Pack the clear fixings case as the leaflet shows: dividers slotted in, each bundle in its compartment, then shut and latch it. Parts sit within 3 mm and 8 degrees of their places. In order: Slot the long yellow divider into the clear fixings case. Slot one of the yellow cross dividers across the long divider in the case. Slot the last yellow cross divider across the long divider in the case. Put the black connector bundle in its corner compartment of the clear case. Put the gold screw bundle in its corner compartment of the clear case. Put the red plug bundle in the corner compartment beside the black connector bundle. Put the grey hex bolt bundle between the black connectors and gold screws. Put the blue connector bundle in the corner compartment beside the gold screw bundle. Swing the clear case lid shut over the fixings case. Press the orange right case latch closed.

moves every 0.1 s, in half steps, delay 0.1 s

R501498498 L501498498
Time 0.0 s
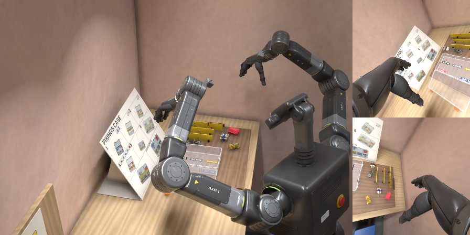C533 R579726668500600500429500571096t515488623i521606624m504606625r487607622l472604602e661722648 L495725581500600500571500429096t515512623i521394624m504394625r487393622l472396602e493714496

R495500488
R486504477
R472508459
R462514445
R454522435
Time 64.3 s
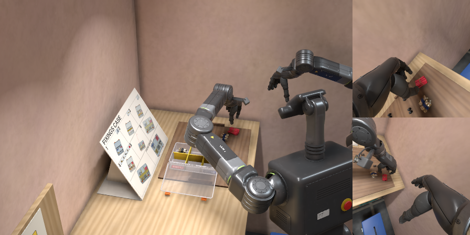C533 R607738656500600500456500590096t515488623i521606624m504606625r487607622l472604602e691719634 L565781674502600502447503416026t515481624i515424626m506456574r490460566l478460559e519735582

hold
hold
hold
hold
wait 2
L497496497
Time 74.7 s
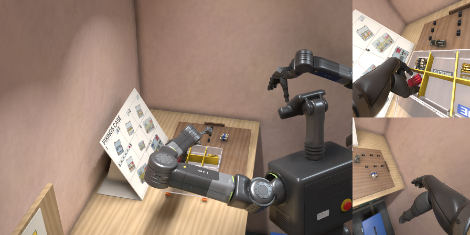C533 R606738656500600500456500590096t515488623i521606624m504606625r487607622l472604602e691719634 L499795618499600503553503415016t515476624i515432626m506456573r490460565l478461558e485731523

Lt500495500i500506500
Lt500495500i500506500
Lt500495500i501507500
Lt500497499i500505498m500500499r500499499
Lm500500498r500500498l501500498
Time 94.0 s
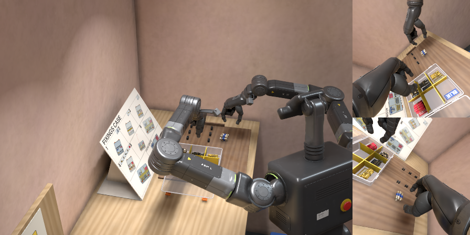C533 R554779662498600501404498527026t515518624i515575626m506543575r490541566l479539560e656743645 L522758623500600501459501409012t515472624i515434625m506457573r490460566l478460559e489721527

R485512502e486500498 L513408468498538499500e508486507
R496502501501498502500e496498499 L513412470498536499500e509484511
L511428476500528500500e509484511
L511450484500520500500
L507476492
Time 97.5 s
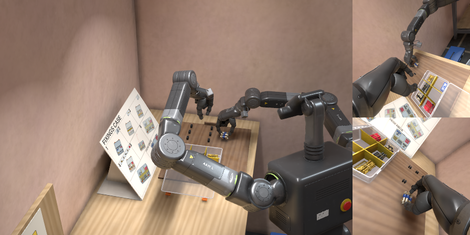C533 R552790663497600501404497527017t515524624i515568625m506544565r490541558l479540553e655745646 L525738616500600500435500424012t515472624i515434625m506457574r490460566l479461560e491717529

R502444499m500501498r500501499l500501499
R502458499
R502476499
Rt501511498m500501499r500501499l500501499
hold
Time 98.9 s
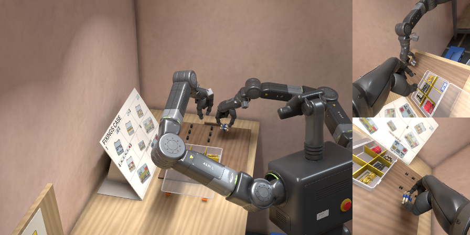C533 R549778654497600501403497526018t515524624i515568625m506545562r490542556l478542551e653740645 L525738616500600500435500424012t515472624i515434625m506457574r490460566l479461560e491717529

R471488414500498500500e471480492
R470490408500496500500e465478490
R469494406e464478487
R469500406
R469502408499498502500
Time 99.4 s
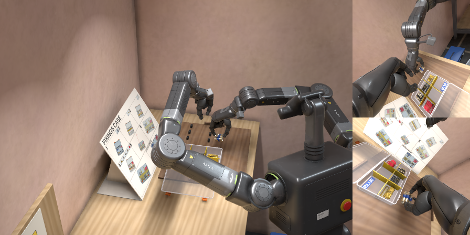C533 R541777633497600501403497524018t515524624i515568625m506545562r490542556l478542551e644734642 L525738616500600500435500424012t515472624i515434625m506457574r490460566l479461560e491717529

R470508408498496501500
R473510415
R476510426500498500500
R483508445
R490506462
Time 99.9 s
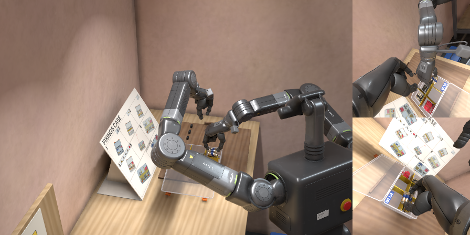C533 R534780612497600501403497522018t515524624i515568625m506545562r490542556l478542551e632733638 L525738616500600500435500424012t515472624i515434625m506457574r490460566l479461560e491717529

R495502480
R500498494
hold
hold
R502514499
R500532500
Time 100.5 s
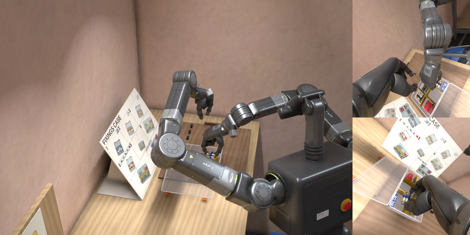C533 R533781610497600501403496522018t515524624i515568625m506545562r490542556l478542551e631733637 L525738616500600500435500424012t515472624i515434625m506457574r490460566l479461560e491717529

R500542500
R502536499
R502534499
R502528499
R502516499
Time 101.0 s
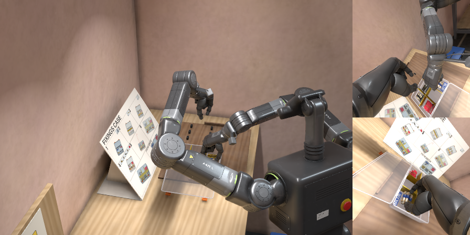C533 R532791610497600500403497522018t515524624i515568625m506545562r490542556l478542551e630739638 L525738616500600500435500424012t515472624i515434625m506457574r490460566l479461560e491717529

Rt500511498
hold
hold
hold
R504498499t500508499i501492499
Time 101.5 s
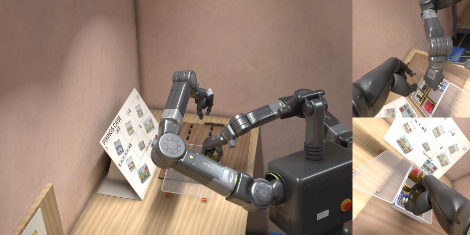C533 R532793610497600501403497522018t515523624i515568625m506545562r490542556l478542551e630739638 L525738616500600500435500424012t515472624i515434625m506457574r490460566l479461560e491717529

Rt500503500i500497500
Rt500499500i500501500
Rt500499500
Rt500498500i500501500
Rt500497500i500502500
Rt500496500
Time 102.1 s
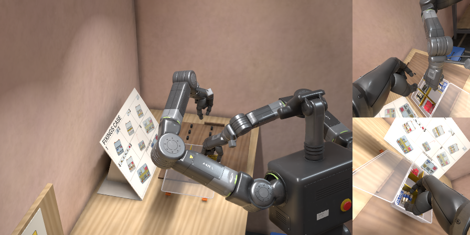C533 R532793610497600501403497522021t515522624i514570626m506545562r490542556l478542551e630739638 L525738616500600500435500424012t515472624i515434625m506457574r490460566l479461560e491717529

hold
Rt500496500
Rt500496500
Rt500495500
hold
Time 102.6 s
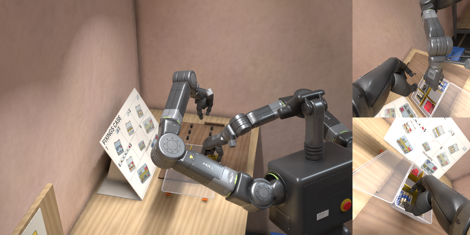C533 R532793610497600501403497522023t515521624i514571626m506545562r490542556l478542551e630739638 L525738616500600500435500424012t515472624i515434625m506457574r490460566l479461560e491717529

hold
hold
R502494499t500495500i500502499
R502476499
R502456499t501494500i500505500m500500501
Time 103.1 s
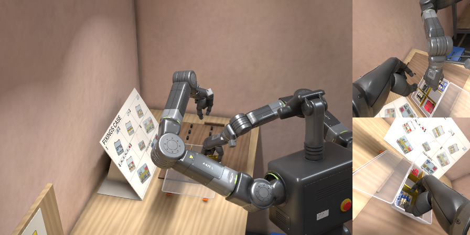C533 R532790610497600501403497522027t515517624i514573625m506545562r490542556l478542551e630738638 L525738616500600500435500424012t515472624i515434625m506457574r490460566l479461560e491717529

R502436499t501493500i501508500m500499505r500498503l500499501
R502426501t500498500m500499506r500498506l501498505
R502434501i500503500m500500506l500498504
R502452499m500500506l501499506
R502472499m500499505r500500502
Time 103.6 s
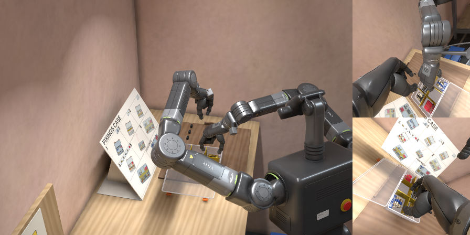C533 R533776610497600501403497522034t515514624i515579625m506544570r490540562l478540556e631731636 L525738616500600500435500424012t515472624i515434625m506457574r490460566l479461560e491717529

Rm500499504r500500502l501499504
Rr500500502l500500502
Rr500500502l500500501
Rr500500502 L502494499
L495482494500502500500
L488468490500504500500
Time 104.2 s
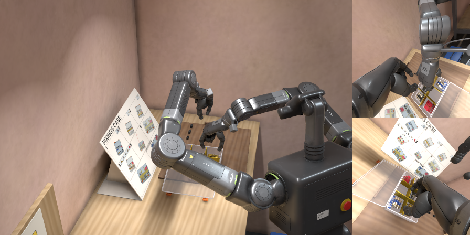C533 R532775610497600501403497522033t515514624i515579625m506543574r490540566l479539560e631730636 L524736615500600500434500425012t515472624i515434625m506457574r490460566l479461560e491717529

L479450488500506500500
L472438483499508502500
L464428479499510502500
L461424478500510500500e517476513
L462430479500510500500e521472514
